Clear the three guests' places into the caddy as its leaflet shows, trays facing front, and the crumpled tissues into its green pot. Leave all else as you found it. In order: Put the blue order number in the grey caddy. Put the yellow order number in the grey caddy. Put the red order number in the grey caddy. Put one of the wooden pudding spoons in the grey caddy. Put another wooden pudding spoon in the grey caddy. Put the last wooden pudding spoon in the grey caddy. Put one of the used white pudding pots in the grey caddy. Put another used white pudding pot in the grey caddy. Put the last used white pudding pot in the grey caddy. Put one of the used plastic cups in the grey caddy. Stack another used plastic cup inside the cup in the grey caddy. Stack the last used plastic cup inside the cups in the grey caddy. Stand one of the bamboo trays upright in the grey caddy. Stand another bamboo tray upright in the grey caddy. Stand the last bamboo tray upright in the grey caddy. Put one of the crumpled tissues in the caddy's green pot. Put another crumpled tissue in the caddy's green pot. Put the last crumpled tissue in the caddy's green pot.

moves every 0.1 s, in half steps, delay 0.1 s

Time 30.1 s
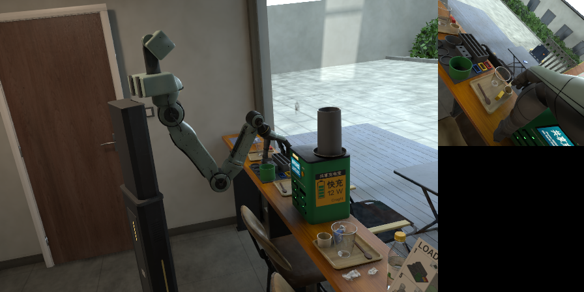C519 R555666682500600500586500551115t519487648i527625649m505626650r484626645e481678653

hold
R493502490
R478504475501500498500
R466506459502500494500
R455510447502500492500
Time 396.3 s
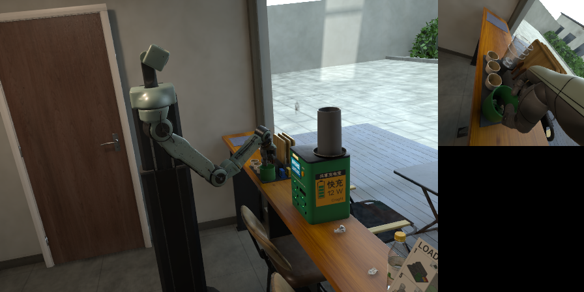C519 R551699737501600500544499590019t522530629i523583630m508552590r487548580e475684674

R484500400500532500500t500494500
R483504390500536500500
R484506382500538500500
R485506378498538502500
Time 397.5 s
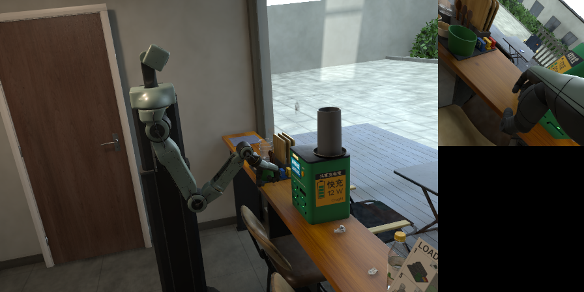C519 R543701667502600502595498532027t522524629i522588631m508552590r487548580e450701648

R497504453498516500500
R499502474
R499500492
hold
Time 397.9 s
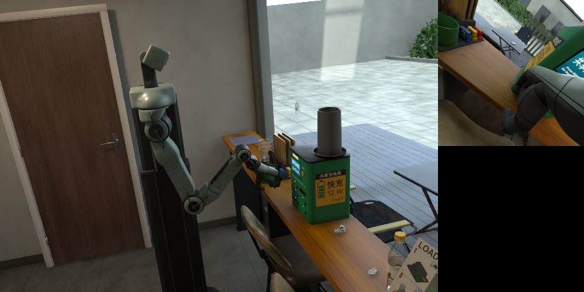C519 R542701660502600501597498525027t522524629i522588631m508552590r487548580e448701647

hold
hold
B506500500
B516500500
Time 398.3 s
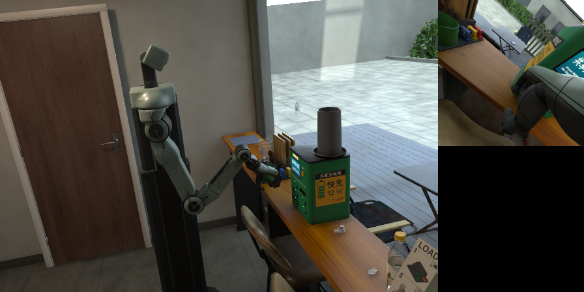C519 R542701660502600501597498526027t522524629i522588631m508552590r487548580e448701646

B527500500
B536500500
B544500500
B551500500
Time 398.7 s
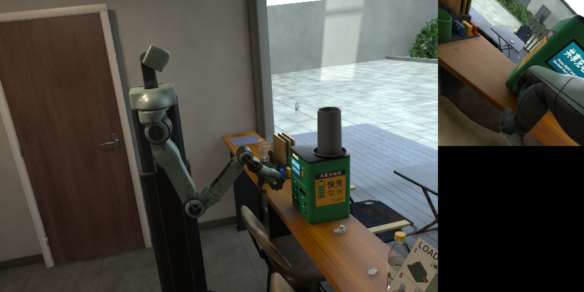C519 R545701647502600500597498526027t522524629i522588631m508552590r487548580e451701631

B555500500
B556500500
B556500501
B554500501
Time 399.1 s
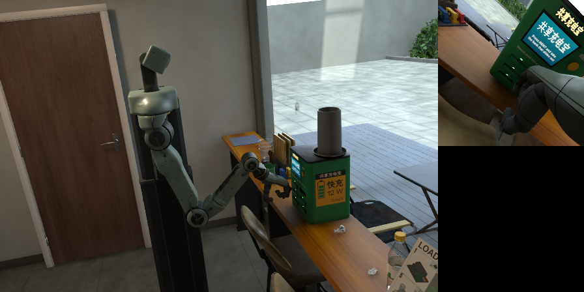C519 R549702623502600501597498526027t522524629i522588631m508552590r487548580e455701607

B548500500
B541500500
B533500500
B522500500
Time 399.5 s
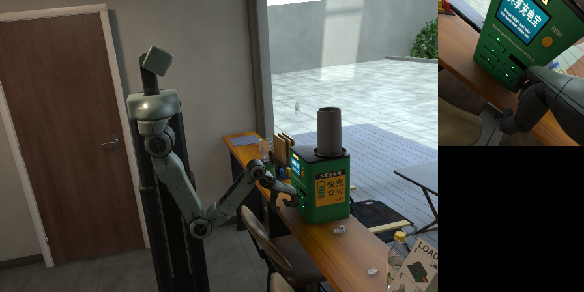C519 R553702603502600501597498526027t522524629i522588631m508552590r487548580e459701588

B511500500
hold
hold
hold
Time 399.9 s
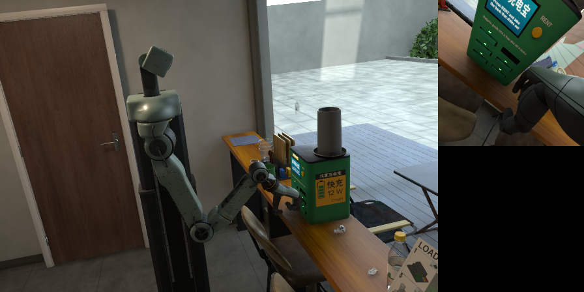C519 R553702599502600501597498526027t522524629i522588631m508552590r487548580e459701585

hold
R503500494
R512502483500506500500
R524502466500514500500
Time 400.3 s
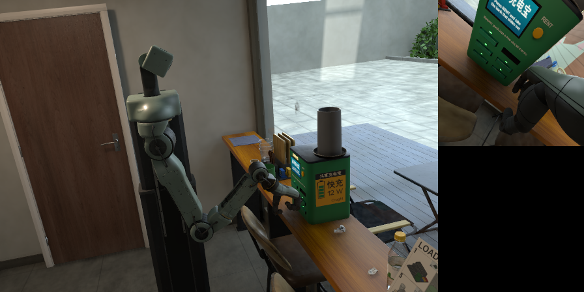C519 R555702598502600501597498524027t522524629i522588631m508552590r487548580e460701585

R535502451500520500500
R545504438500524500500
R552506425500528500500
R557506418500532500500
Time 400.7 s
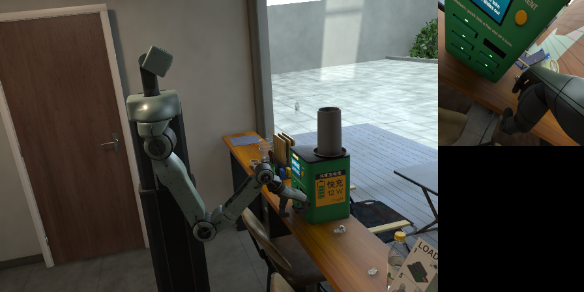C519 R564703584501600501600499506027t522524629i522588631m508552590r487548580e466699582

R564506410498534500500
R569506403498538500500
R571506399498540500500
R571506399498538500500
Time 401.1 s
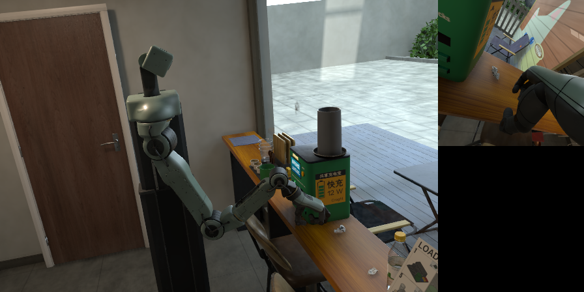C519 R577704566500600501598500482027t522524629i522588631m508552590r487548580e477693577

R571506401498538498500
R571506401498538498500
R569506401498538498500
R569506401496538498500
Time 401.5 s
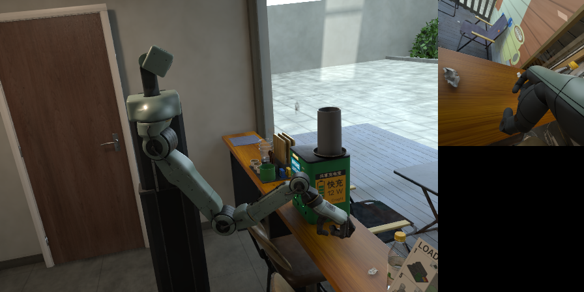C519 R595706541500600501587501451027t522524629i522588631m508552590r487548580e490684570

R566506407496536500500
R559506416498534500500
R550514431498528498500
R540524446496522498500
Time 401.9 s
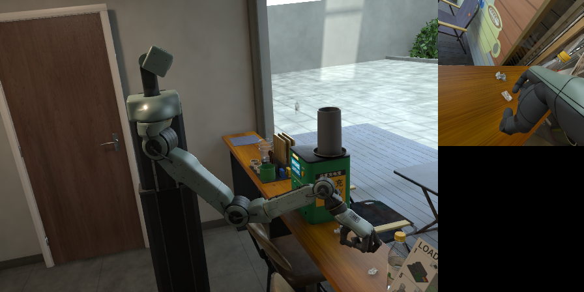C519 R608708522499600501572502431027t522524629i522588631m508552590r487548580e503671563

R524534466496514498500
R512536485
R504524496498502498500
hold
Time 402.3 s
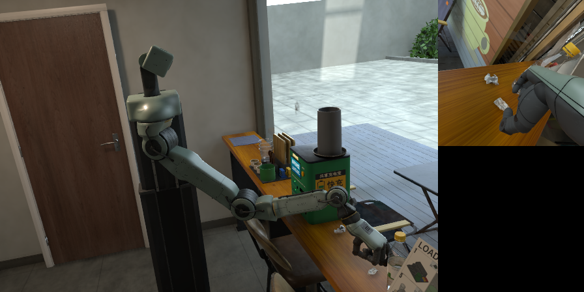C519 R612715517499600500568501426027t522524629i522588631m508552590r487548580e506667562

hold
hold
R500512502
R500524502
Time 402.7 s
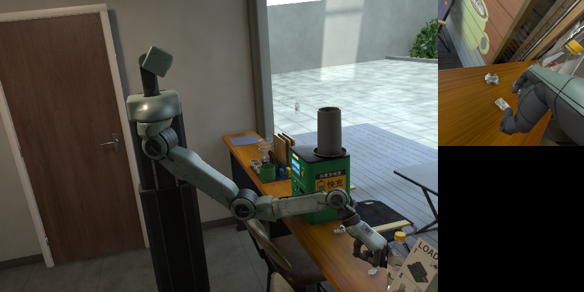C519 R612715517500600500567500426027t522524629i522588631m508552590r487548580e506667562

R500530502
R500528500500500498500
R500526500
R498524500
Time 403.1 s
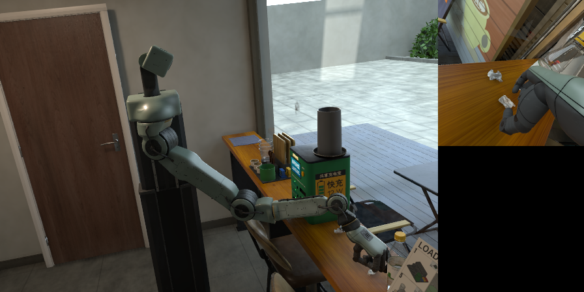C519 R612722518500600500567500426027t522524629i522588631m508552590r487548580e505668562

R500520502
R500514502
R500506500
hold
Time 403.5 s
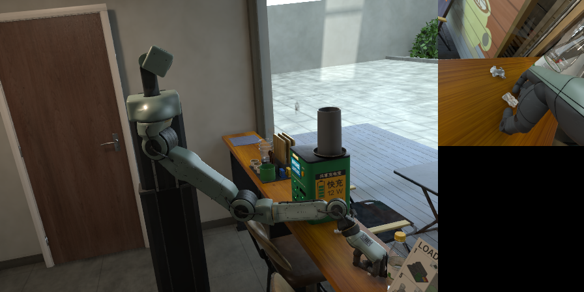C519 R612725518500600500568500426027t522524629i522588630m508552590r487548580e505668562

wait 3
R500502500i499501500
hold
hold
Rt500504500i500497501
Rt500505500i501495501
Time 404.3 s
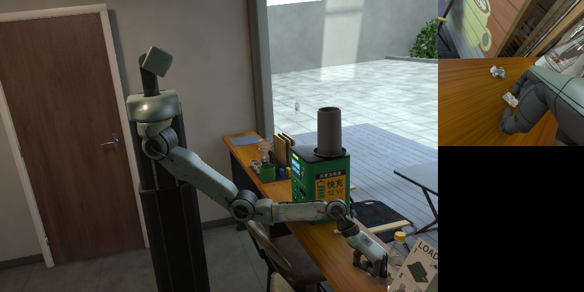C519 R612725518501600500568499426026t522525629i522588630m508552590r487548580e505668562

Rt500505500i501495500
Rt500503500i501495500
Rt500502500i500495500
R500502500t500502499i500495500
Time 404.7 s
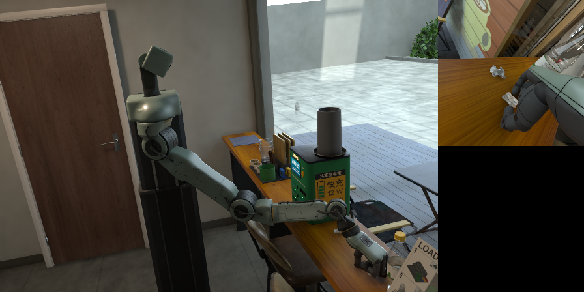C519 R612726518501600500567500426017t522530629i523580630m508552590r487548580e505668562

Rt500502499i500495500
Rt500503500i501495501
Rt500503500i501496500
Rt500504500i501496500
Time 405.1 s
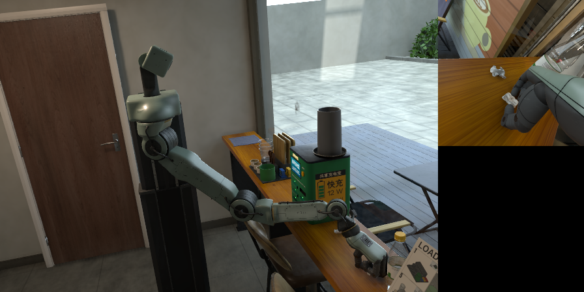C519 R612726517501600500567500426011t522534629i524575630m508552590r487548580e505668562

Rt500504500i500495500
Rt500504500
Rt500503500i500496501
Rt500503500i501496501
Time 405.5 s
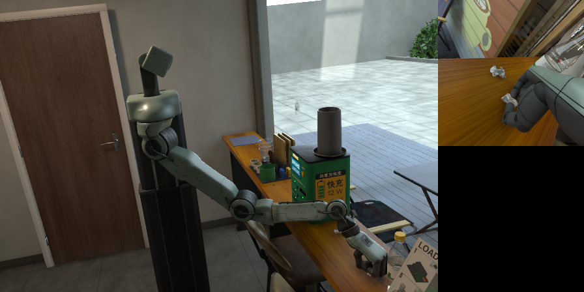C519 R612726518500600500567500426004t522538629i524570630m508552590r487548580e505668562

Rt500503500i501496500
Rt500504500i501495500
Rt500504500i500495500
Rt500505500i500496500
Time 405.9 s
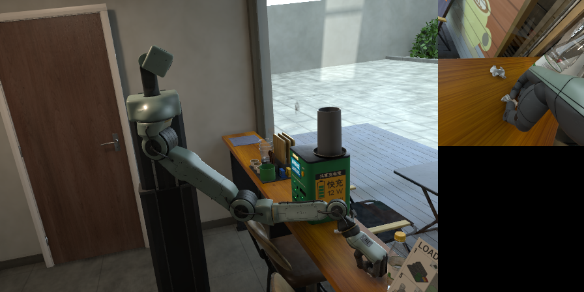C519 R612726518500600500567500426000t523542629i525564630m508552590r487548580e505668562

Rt500505500i500496500
Rt500505500i501496500
Rt500505500
Rt500501499i500499500
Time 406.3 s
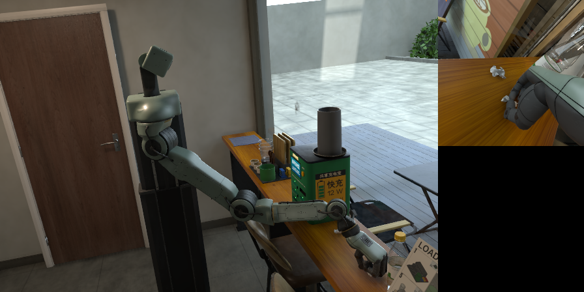C519 R612725518501600500568500426000t522545630i526562631m508552590r487548580e505668562

Rt500504498i500497498m500500499r500500499
Rt500506496i500494496m500500496r500500496
Rt500508496i501493496
Rt501508496m500500496r500500496
Rm500500496r500500497
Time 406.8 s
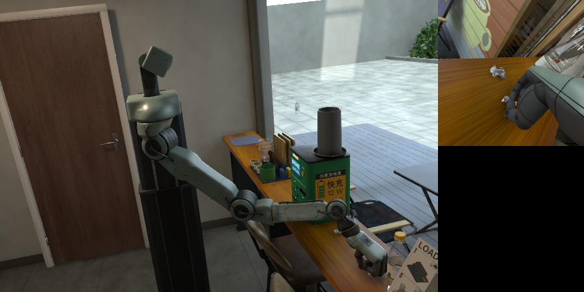C519 R612726518501600500568500426000t522545629i525562631m508553585r487548575e505668562

Rm500500496r500500497
Rm500500496r500500497
Rm500500496r500501497
Rm500500496r500501497
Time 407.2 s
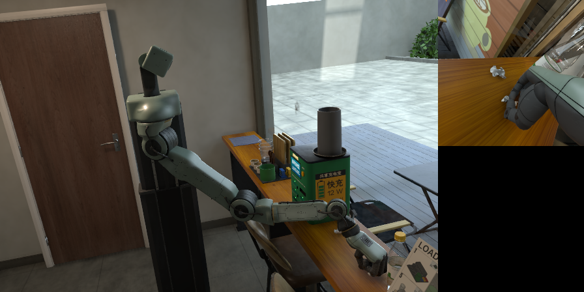C519 R612726518500600500568500426000t522545629i525562631m508553580r487549572e505668562

R498496500m500500497r500501497
R498486500m500501497r500501497
R500472500
R500462500r500502499
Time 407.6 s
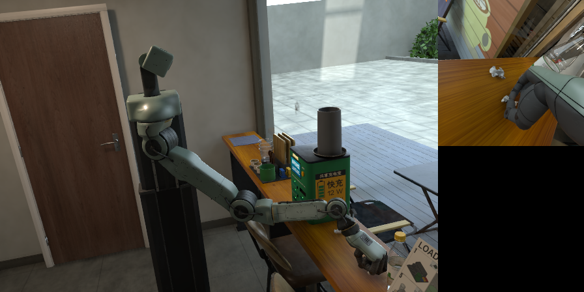C519 R612723518500600500567500426000t522545629i525562631m508554576r487550568e505669562

R500456500r500502499
R500452500
R500452500
R500456500500500502500
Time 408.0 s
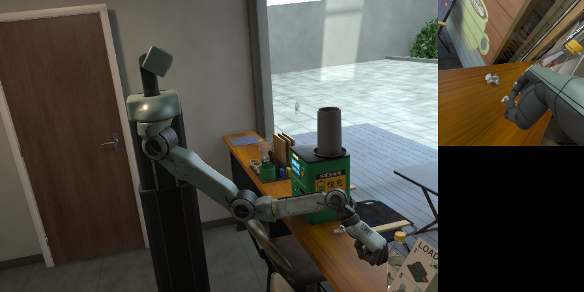C519 R611711518501600500567500426000t522545629i525562631m508554576r487552567e506668562

R500468500
R500484500
hold
hold
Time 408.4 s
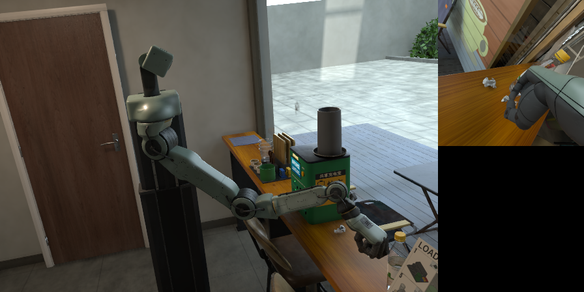C519 R611708518500600500568500426000t522545629i525562631m508554576r487552567e507667562

R491492513500494500500
R479484528500488500500
R467484543500484500500
R458488556500478500500
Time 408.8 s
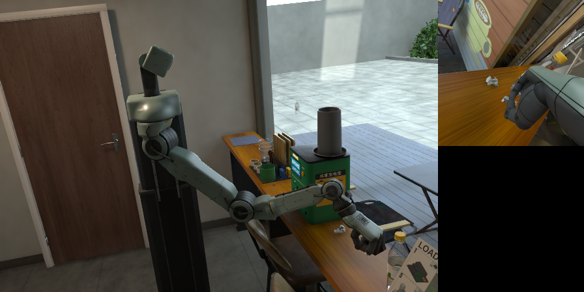C519 R606705525500600499575499433000t522545629i525562631m508554576r487552567e502672564

R450490569502472500500
R443492578502468500500
R436492588502464502500
R431492595502462502500
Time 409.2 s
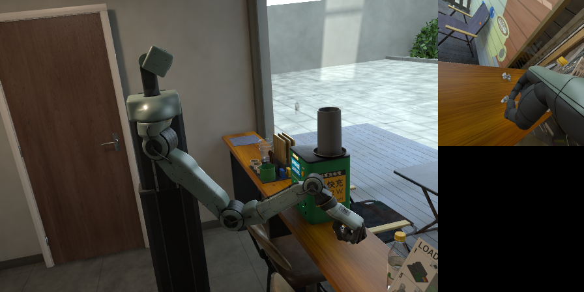C519 R593703543501600500589499454000t522545629i525562631m508554576r487552567e491684570

R431490597502462502500
R431492599502462502500
R433492599502460502500
R433492601502460502500
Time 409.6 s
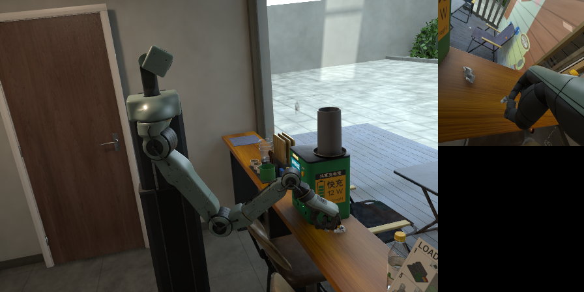C519 R578701565501600499598498482000t522545629i525562631m508554576r487552567e479693577

R435490600502462502500
R439492600502462502500
R446492595502464500500
R450492587502466500500
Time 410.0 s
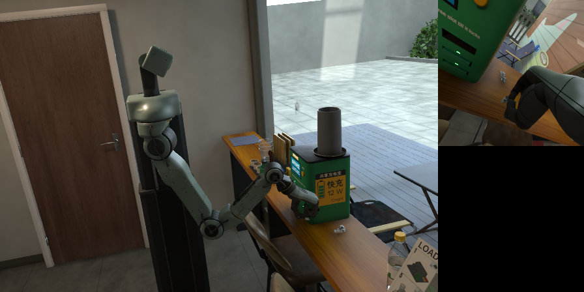C519 R565699586502600499599498510000t522545629i525562631m508554576r487552567e470697582

R456494576502470502500
R463496562502476502500
R470498551502480502500
R478496540502484502500
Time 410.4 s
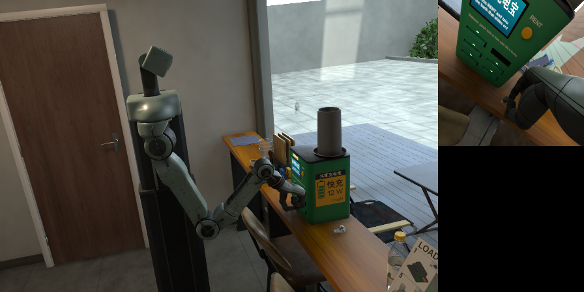C519 R558698598502600500597498526000t522545629i525562631m508554576r487552567e465699586

R488498521
R495500508
hold
hold
hold
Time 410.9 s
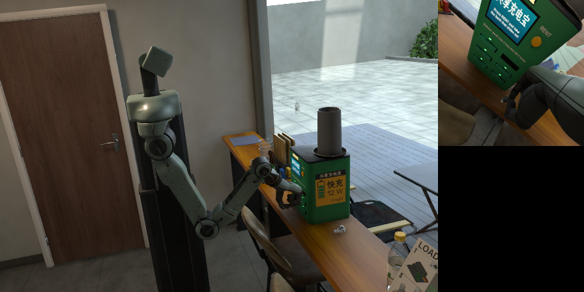C519 R556698601501600500596499529000t522545629i525562631m508554576r487552567e465699586

B494500500
B484500500
B473500499
B463500499
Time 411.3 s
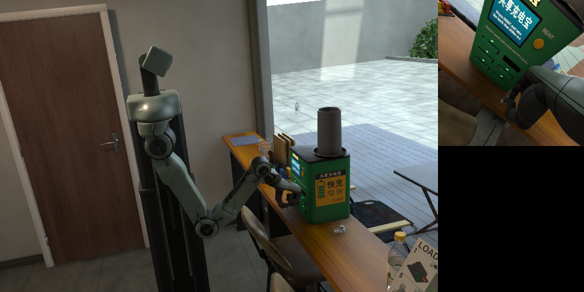C519 R555698609501600501596499529000t522545629i525562631m508554576r487552567e464699592

B455500499
B449500500
B445500499
B444500499
